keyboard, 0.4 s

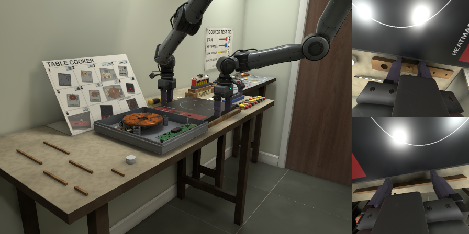R 219 364 1239, 0 100 0, 58 -1 81, 94. L -40 374 1427, 0 100 0, -59 0 -81, 40. Base. Camera 1195, 0 30 95, 100 -2 0

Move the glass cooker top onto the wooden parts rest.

R> d1 f5 s1 L> d1 f1 s2
